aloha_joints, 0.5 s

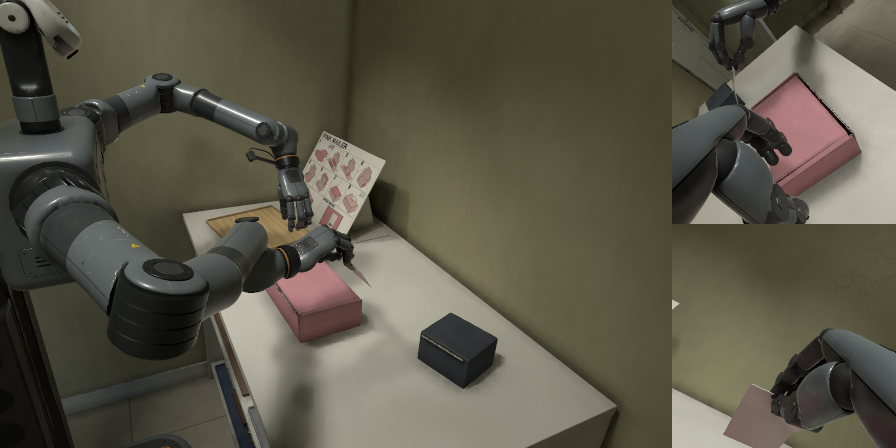R joints 41 83 -58 137 159 52 -66, 565 -155 202, 73 27 -63, 66 -1 75, 0, tips 17 43 123, 24 54 124, 6 55 124, -13 51 119. L joints 86 68 -86 106 121 -52 -43, 546 110 173, 0 7 -100, -4 100 7, 50, tips 17 -14 124, 27 -80 125, 6 -80 125, -16 -80 121. Torso joints 632. Base. Camera 180 -947 681, 39 82 -42, 91 -42 3
[1.504, 1.188, -1.492, 1.848, 2.105, -0.906, -0.758, 0.52, 0.017, -0.014, 0.124, 0.027, -0.080, 0.125, 0.006, -0.080, 0.125, -0.016, -0.080, 0.121, 0.714, 1.453, -1.017, 2.385, 2.768, 0.909, -1.152, 0.00, 0.017, 0.043, 0.123, 0.024, 0.054, 0.124, 0.006, 0.055, 0.124, -0.013, 0.051, 0.119, 0.632, 0.000, 0.000, 0.000]

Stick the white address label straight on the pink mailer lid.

[1.505, 1.189, -1.492, 1.849, 2.105, -0.906, -0.757, 0.52, 0.017, -0.014, 0.124, 0.026, -0.080, 0.125, 0.006, -0.081, 0.125, -0.016, -0.080, 0.121, 0.682, 1.085, -1.060, 2.467, 2.688, 1.317, -1.387, 0.00, 0.020, 0.059, 0.116, 0.023, 0.045, 0.121, 0.006, 0.049, 0.122, -0.013, 0.051, 0.119, 0.631, 0.000, 0.000, 0.000]
